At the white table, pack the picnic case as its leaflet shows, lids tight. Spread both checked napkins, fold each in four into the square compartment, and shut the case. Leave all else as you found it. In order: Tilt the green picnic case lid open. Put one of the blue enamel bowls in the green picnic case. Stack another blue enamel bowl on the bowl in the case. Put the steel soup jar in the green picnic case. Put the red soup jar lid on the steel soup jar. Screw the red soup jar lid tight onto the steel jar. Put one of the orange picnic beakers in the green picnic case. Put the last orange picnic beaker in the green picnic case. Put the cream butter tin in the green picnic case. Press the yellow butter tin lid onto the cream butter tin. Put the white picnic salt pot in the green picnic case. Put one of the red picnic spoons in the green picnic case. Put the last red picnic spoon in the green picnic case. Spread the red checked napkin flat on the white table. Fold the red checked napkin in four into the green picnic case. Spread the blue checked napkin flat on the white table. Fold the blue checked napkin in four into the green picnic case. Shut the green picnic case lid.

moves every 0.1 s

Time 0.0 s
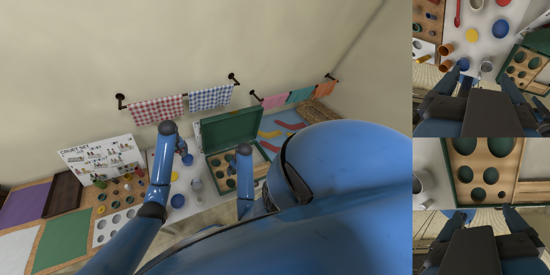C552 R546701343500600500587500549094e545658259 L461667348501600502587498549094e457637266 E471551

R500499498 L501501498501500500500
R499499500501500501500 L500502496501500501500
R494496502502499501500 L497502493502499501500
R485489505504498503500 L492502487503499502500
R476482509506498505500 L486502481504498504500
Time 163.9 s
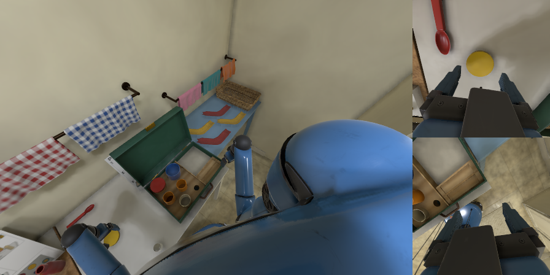C551 R535683351492599515587500549094e544658264 L376723262500600501561499580090e446658214 E471551

L497515498
L500509498
L500505499
L500502499
hold
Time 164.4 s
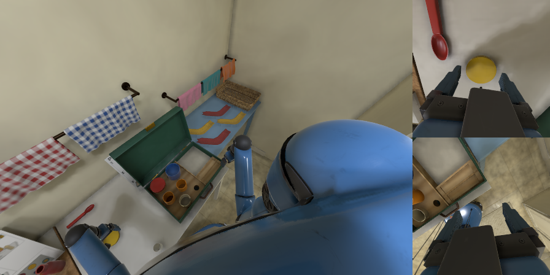C551 R535683351492599515587500549094e544658264 L374728262499600500561500580090e445658215 E471551

hold
L500502499
L500504499
L500505500499499499500
L500506499
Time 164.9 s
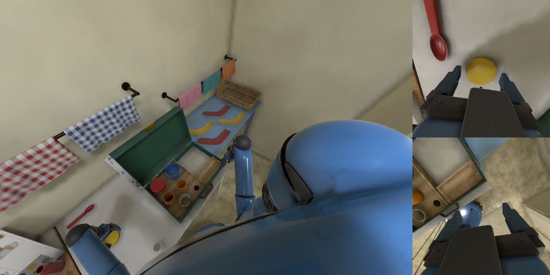C551 R535683351492599515587500549094e544658264 L374729262500600500560500580090e444658215 E471551

L500506499500500500500
L500506499
L501506499
L501506498
L501505498
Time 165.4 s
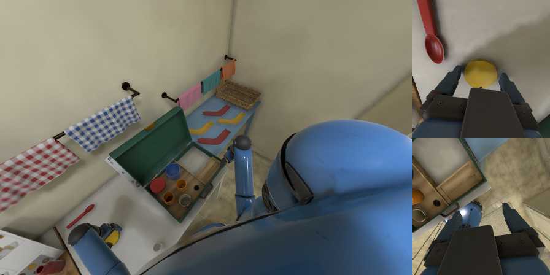C551 R535683351492599515587500549094e544658264 L374732262500600500560500580090e443658216 E471551

L500504498
L500504499
hold
hold
L501500498500500500460
L501500498500500500460
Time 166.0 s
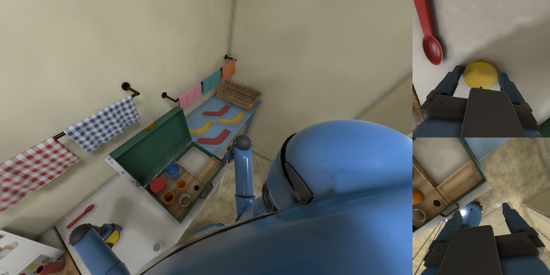C551 R535683351492599515587500549094e544658264 L374734262500600499560500580090e443657216 E471551

L501500498500500500460
hold
L500501499501500500490
L500501499501500500490
L500501498500500500490
hold
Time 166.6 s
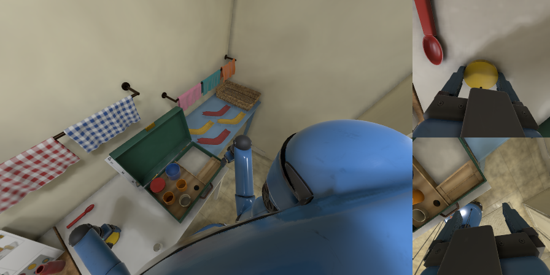C551 R535683351492599515587500549094e544658264 L374733262500600500560500580074e443657216 E471551

hold
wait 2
L502497499
L503492499
L506485499
L512479499501501500500
